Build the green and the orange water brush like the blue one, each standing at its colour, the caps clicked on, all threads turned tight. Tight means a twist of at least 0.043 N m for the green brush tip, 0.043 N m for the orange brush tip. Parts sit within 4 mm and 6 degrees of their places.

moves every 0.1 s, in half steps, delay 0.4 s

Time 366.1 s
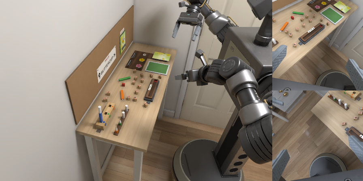C542 R561628494468576443433525570110e578595593 L561645440476564573596503529110e582609328

hold
B505500494
B517500480
B531499462
R487504505 L487504505 B543498447
B548497441
B547498444
B540498454
B527499468
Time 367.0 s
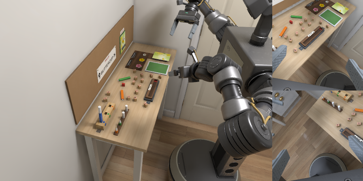C542 R556627501463576446439524576110e579595597 L551645447481564575598504521110e567609332

B511500487
R510496491 L510496491
hold
hold
hold
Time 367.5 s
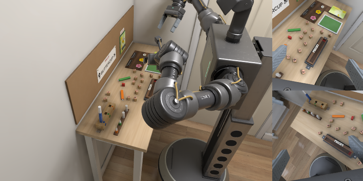C542 R541628520455576453453525585110e583595610 L527646467495564576600503504110e521609352

hold
hold
hold
hold
hold
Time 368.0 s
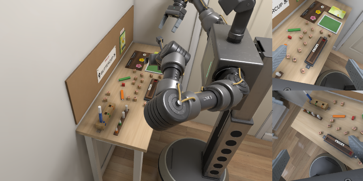C542 R542628519455576453453525585110e582595610 L528645466494564576600503504110e521609352

hold
L487520505499490488460
L474540511499476473460
L462556514497462457460
L457566516496454447460
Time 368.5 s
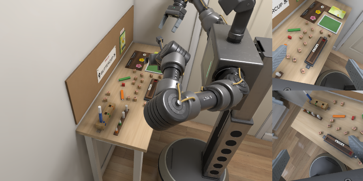C542 R542628518455576453453525585110e582595610 L528645466494564577600503504110e521609352

L453570517497446441460
L455568518496440439460
L458564515494438437462e478522533
L462562514494436437500e480520532
L460562515496432439500e480528534
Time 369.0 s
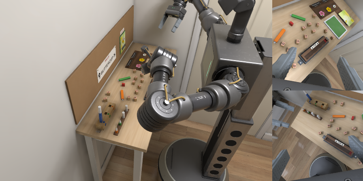C542 R542628519455576453453525585110e582595610 L519659469495568573589470534070e516616357

L460562515496432439500e481530532
L462560514495432441500
L462560514495430441500
L463558516495428443500
L463560516495428443500
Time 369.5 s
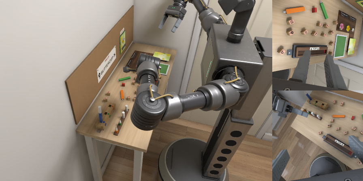C542 R542628519455576453453525585110e582595610 L508676474494574567525436573027e510624365

L463560516495428448500
L461564516495426448500
L461566516495426450500e489534538
L461568518496428453500
L459568519495430458500
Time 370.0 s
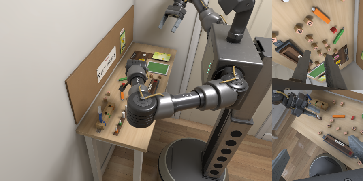C542 R542628519455576453453525585110e582595610 L498693478495580560443449564027e505633374

L460570521496434460500
L470560520496450470500
L484546517497468482500
L494524510500484492500
L499506502
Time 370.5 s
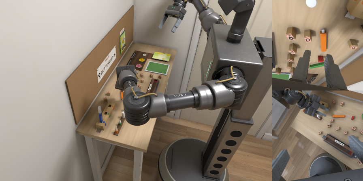C542 R542628519455576453453525585110e582595610 L487711483495585552401487511027e502644386

L500498500
L500498500500500500500
L501502502
L500512508
L500526515
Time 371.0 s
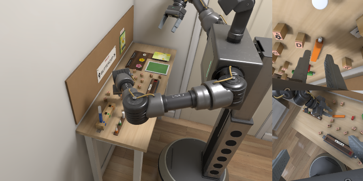C542 R542628519455576453453525585110e582595610 L483719486495586550401500490027e502651393

L496534518
L496536518498498501500
L498528517
L499520513
L500510506
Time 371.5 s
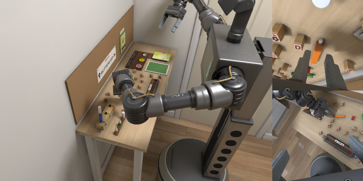C542 R542628519455576453453525585110e582595610 L483723488495587550401500490027e502652395

hold
hold
L499500498501500502483
hold
hold
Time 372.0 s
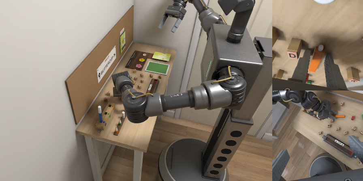C542 R542628519455576453453525585110e582595610 L483729492495587549401500489027e502657399

hold
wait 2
L498478501499510513500
L495456497497524528500e492458494
L491444490490538548500
L485442483484550564500
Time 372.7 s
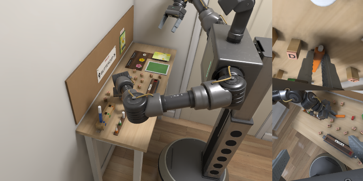C542 R542628519455576453453525585110e582595610 L483729491494587549401499489016e502657399

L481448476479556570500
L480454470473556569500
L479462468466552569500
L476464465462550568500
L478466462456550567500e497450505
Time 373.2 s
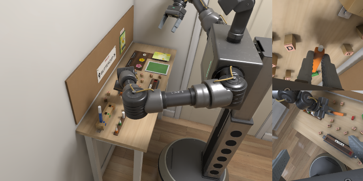C542 R542628519455576453453525585110e582595610 L481718490478585547407467517016e501646397

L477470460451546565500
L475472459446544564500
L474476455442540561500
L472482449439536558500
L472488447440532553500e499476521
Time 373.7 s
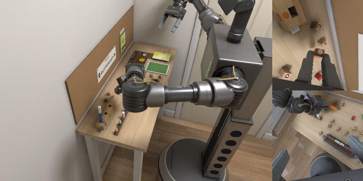C542 R542628519455576453453525585110e582595610 L475707481447575540463437569016e501634394

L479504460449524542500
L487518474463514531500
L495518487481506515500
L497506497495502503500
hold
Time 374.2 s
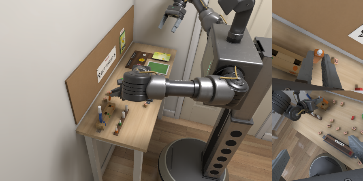C542 R542628519455576453453525585110e582595610 L468702468422556528521480596016e501625398

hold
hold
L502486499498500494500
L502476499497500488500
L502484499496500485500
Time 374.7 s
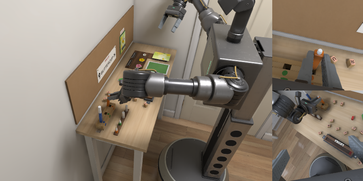C542 R542628519455576453453525585110e582595610 L466704465417550525529500596016e500627402

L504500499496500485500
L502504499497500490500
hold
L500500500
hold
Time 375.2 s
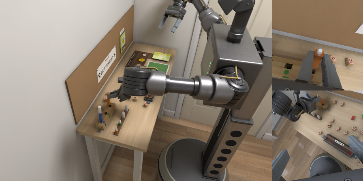C542 R542628519455576453453525585110e582595610 L466701464421556524529500596016e501622401

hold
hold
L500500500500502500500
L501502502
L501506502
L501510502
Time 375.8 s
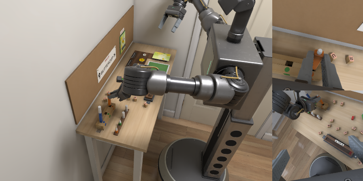C542 R542628519455576453453525585110e582595610 L466702464423560523529500596016e501622400

L500510500
L500510500
L500512500501500498500
L500512500
L500512500
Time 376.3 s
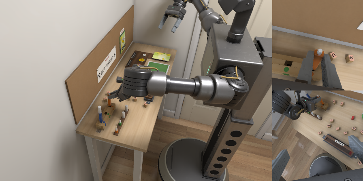C542 R542628519455576453453525585110e582595610 L466703465423560524530500596016e501623400

L500512500
L500512500
L500510500
L502510499
L502510499
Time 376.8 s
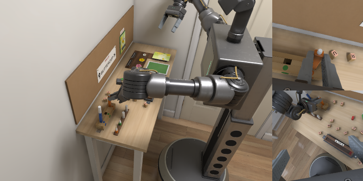C542 R542628518455576453453525585110e582595610 L466706465424560524530499596016e501625399

L500512500e499504504
L500512500
L500510500
L500510500
hold
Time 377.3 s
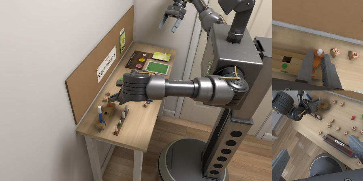C542 R542628519455576453453525585110e582595610 L466709465424560524530499596016e501628399

L500502500
hold
hold
R485524506502500499460
R468550513504500499460
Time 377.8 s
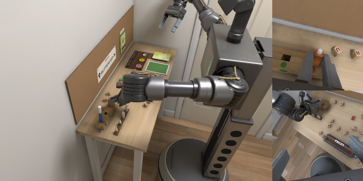C542 R542628519455576453453525585110e582595610 L466712465424560524530499596016e500629399

R451578519507502496460e475534507
R443596525509502496460e474536503
R439602526512502497460e465546501
R437604527512502497462e458556497
R437606527513504495500e452558492
R437606527513504495500e455554487
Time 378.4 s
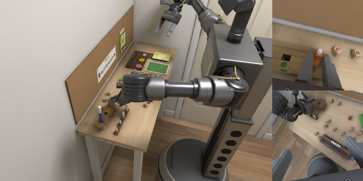C542 R536638521456578455454523586092e579600610 L466712465424560524530499596016e500629399

R437606527515502496500e463538487
R437606529515502496500e464536482
R439604526514504496500
R439604526514504496500
R437606527514502496500
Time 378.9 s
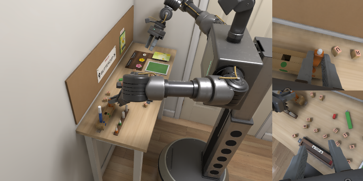C542 R519666528459584465456516589040e568614609 L466712465424560524530499596016e500629399

R436604525514502496500
R438606523511502495500
R443598519510502497500
R456580512508502498500
R470556506
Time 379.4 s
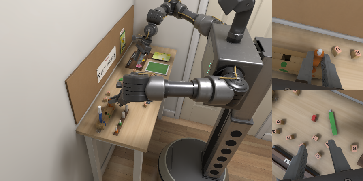C542 R502695535463590477458506591040e558627604 L466712465424560524530499596016e500629399

R484528502502502501500
hold
hold
R500500500
R498502501500500500496
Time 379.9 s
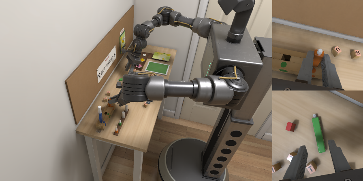C542 R489718540466593484460501591040e550640597 L466712465424560524530499596016e500629399

R493514498
R488528495
R486538493
R483538492
R488532495
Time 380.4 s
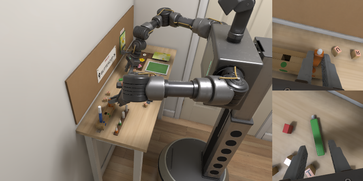C542 R489719540466593485460500592040e550641596 L466712465424560524530499595016e500629399

R491522496
R495512497
hold
hold
R500500500500500500474
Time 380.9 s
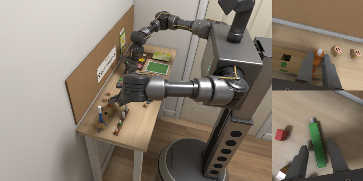C542 R485728538466593485460500592036e548647593 L466712465424560524530499596016e500629399

hold
hold
hold
hold
hold
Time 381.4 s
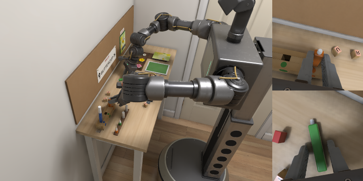C542 R484730538466593485460500592032e547648592 L466712465424560524530499595016e500629399

R500472494500492500500
R498442484501482498500
R492424463505466495500
R489422441505454495500
R486426423505444495500
R484440417503438495500
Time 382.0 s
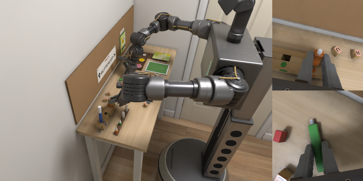C542 R484728537466593484458500591016e547647592 L466712465424560524530499596016e500629399

R483462411501436498500
R483488411499438498500
R486528423496440499500
R491564440494442502500
R496588462492448502500
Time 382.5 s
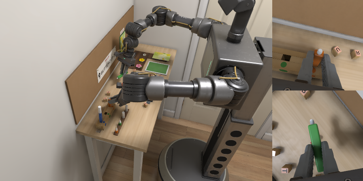C542 R481708521479595475423500564016e538633581 L466712465424560524530499596016e500629399

R499592482493454504500
R500574494495470503500
R500548500499484502500
R500522500
R500506500
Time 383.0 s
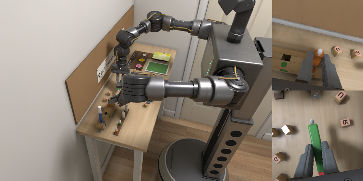C542 R478718503496594465401501514016e530637562 L466712465424560524530499595016e500629399

hold
hold
R501500502500500500524 L500500500500500500524
hold
R500500500
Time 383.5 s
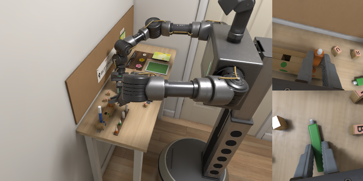C542 R478730502500593463400500498016e529643557 L466712465424560524530499595016e500629399

hold
hold
hold
hold
hold
R501486504500502500500 L506490498503498497500
